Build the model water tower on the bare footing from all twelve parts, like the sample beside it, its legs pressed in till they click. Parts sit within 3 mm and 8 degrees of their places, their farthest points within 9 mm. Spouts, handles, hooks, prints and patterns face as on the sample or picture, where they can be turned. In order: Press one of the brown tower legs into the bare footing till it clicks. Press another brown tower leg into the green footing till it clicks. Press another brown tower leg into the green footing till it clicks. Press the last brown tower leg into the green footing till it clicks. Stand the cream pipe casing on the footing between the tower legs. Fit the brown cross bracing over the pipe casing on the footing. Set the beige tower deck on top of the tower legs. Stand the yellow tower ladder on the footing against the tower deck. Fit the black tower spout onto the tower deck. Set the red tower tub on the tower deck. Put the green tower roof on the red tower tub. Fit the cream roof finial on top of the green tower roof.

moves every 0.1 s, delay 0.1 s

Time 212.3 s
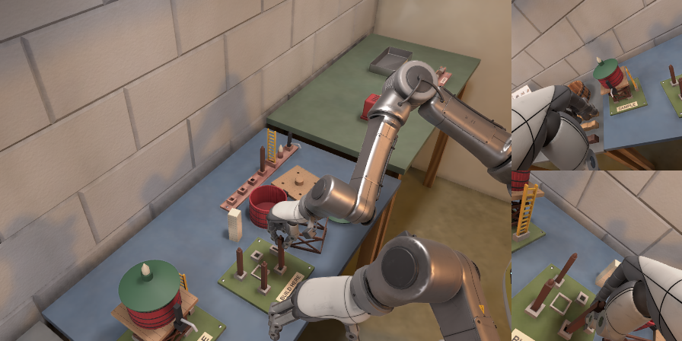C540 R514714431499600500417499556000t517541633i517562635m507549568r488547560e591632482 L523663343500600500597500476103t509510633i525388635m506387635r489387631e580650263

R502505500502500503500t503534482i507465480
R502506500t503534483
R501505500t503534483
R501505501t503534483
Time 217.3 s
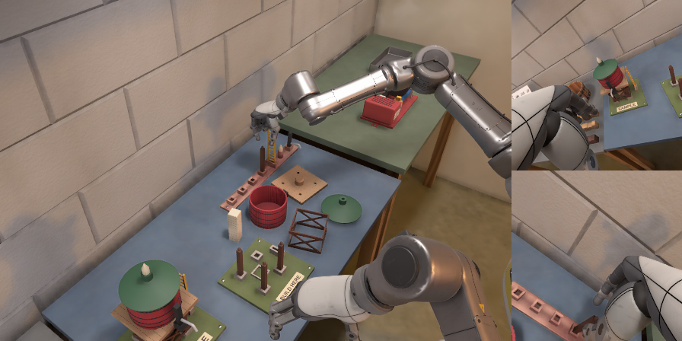C540 R504699523500600499418500557017t515527634i516574636m507547579r489543571e615638515 L523663343500600500597500476103t509510633i525388635m506387635r489387631e580651263

R498514526e493513502
R500518512
R501513503
R501505500
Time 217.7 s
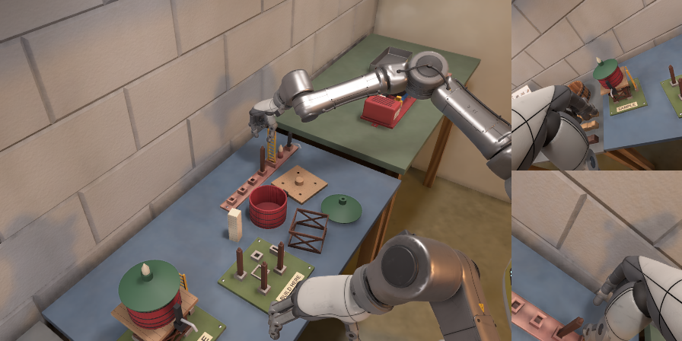C540 R503705533500600499418501557017t515527634i516574636m507547579r489543571e614643516 L523663343500600500597500476103t509510633i525388635m506387635r489387631e580650263

hold
hold
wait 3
R502499499
hold
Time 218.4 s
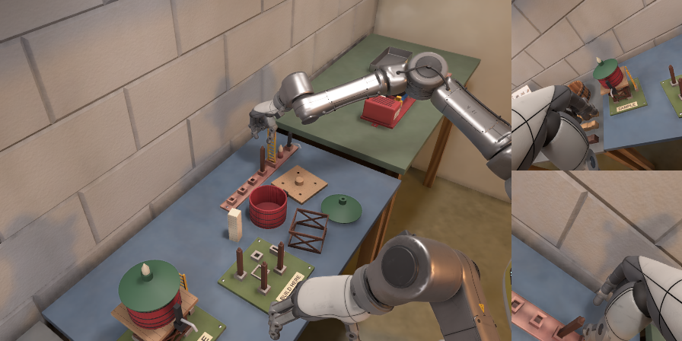C540 R503706533500600500418500557017t515527634i516574636m507547579r489543571e614644517 L523663343500600500597500476103t509510633i525388635m506387635r489387631e580650263

hold
R501499499
hold
R501502499t500503500i500496500
R501510500t500502500i500497500
R501518500t501513497i502486496m500500499r500500499
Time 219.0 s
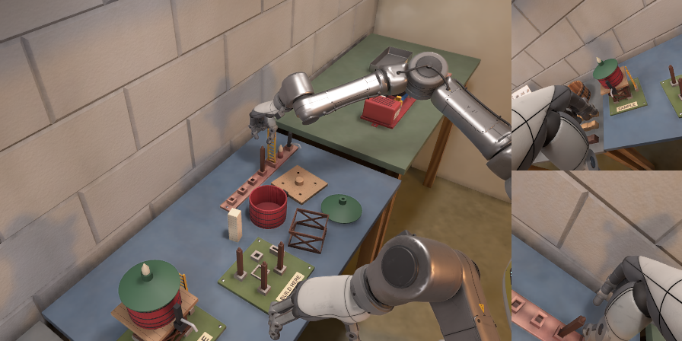C540 R503706532500600500418500557016t515528634i516573636m507547579r489543571e614644517 L523663343500600500597500476103t509510633i525388635m506387635r489387631e580650263

R501524500t500502500i500497500m500500501r500500501
R501525500t500503499i500496499r500500501
R502522500t501512496i502488496m500500498r500500498
R502516499t500499501i500500501m499500500r500501500e495507499
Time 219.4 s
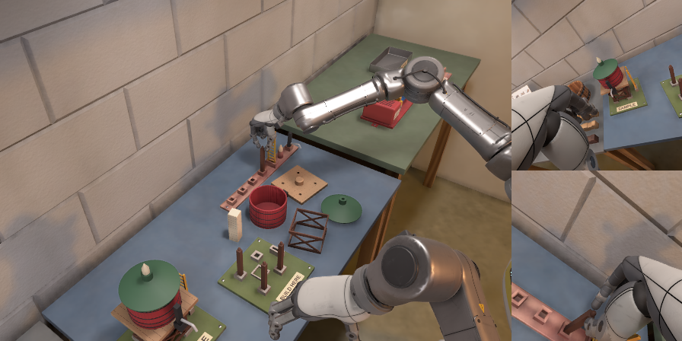C540 R503715533500600500418500557007t516534633i517566635m507547580r489543571e613648518 L523663343500600500597500476103t509510633i525388635m506387635r489387631e580651263

R501509499r500500501e495503497
Rt500506499i501495499m500500501r500500501
Rt502526490i504475489m500500497r500500497
Rt505537483i507464481
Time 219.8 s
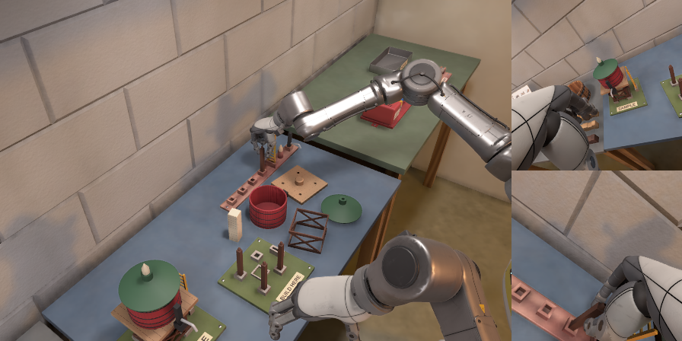C540 R503720532500600500418500557004t516535634i517564635m506547580r489544572e612649518 L523663343500600500597500476103t509510633i525388635m506387635r489387631e580651263

Rt504533484i504468482m500500497r500500497
Rt504532484m500500497r500500497
Rt504533484m500500497r500500497
Rt504533484m500500497r500500497
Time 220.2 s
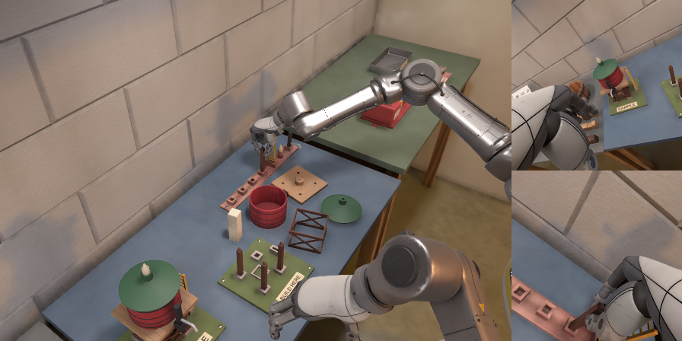C540 R503720532500600500418500557000t517539633i518560634m507547576r489544567e612649518 L523663343500600500597500476103t509510633i525388635m506387635r489387631e580651263

R502495500t504533484m500500497r500501497
R502484500t504533483m500500497r500501497
R501469500t504533483m500500497r500501497
R501454500t504533483m500500497r500501497
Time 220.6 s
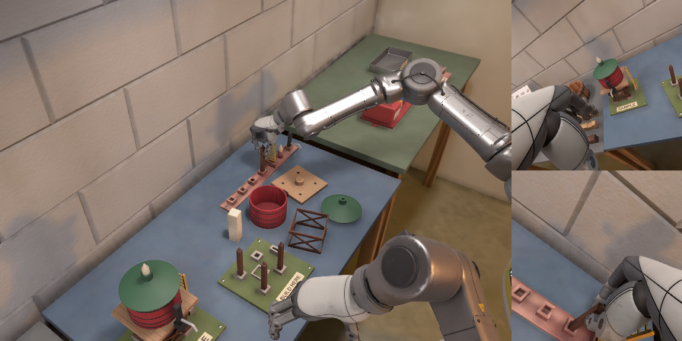C540 R503718532500600500418500557000t517539633i518560634m507547572r489545563e613648518 L523663343500600500597500476103t509510633i525388635m506387635r489387631e580651263

R501451494t504533484m500500497
R500458479t504533484m500501498r500501499e497480488
R499472463t504533484m500501498
R498487451t504533484
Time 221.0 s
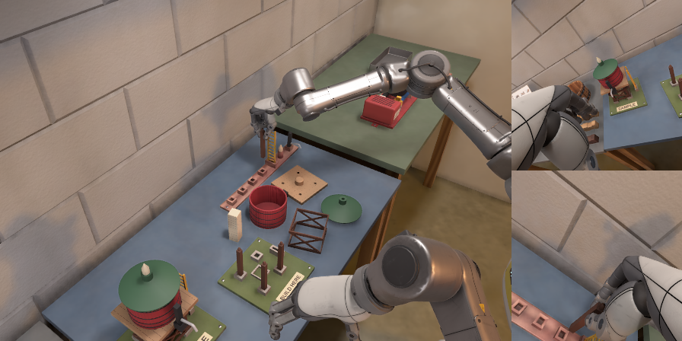C540 R503700529500600500418500557000t517539633i518560634m507548569r489546561e614641516 L523663343500600500597500476103t509510633i525388635m506387635r489387631e580651263

R498497446t504533484
R498501444t504533484e486492484
R498501443t504533484e485491481
R498501442t504533484e483493480
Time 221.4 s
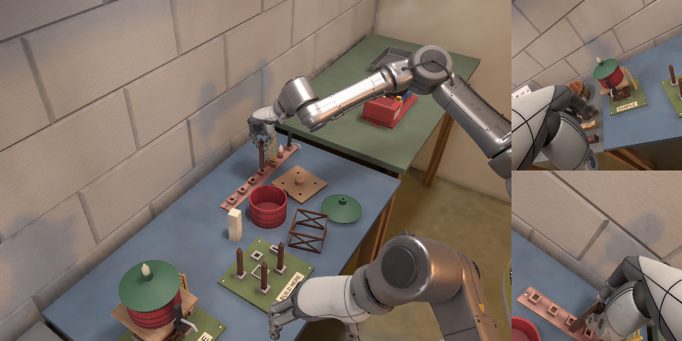C540 R502697508500600500418500557000t517539633i518560634m507549567r489546560e612636511 L523663343500600500597500476103t509510633i525388635m506387635r489387631e580651263

R498502443t504533484e482494479
R498502444t504533484e481495477
R498503444t504533484e480496475
R498505445t504533484e480498474
